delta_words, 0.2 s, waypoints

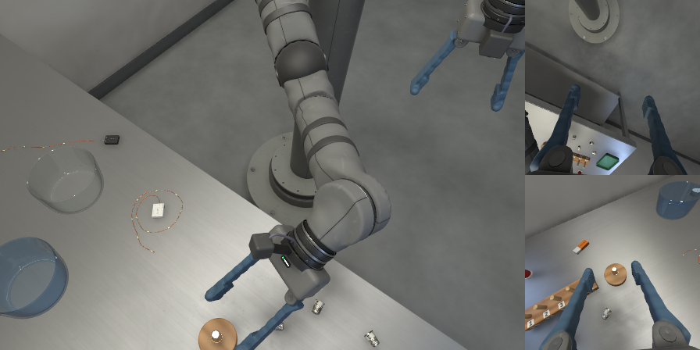R -44 600 130, -65 64 -41, -53 1 85, 75. L 346 488 488, 0 100 0, 96 0 -28, 124. Camera 692, 0 84 54, 100 0 0

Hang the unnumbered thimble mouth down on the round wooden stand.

R right 26 up 40 away 17 cw 1 open 17 L right 0
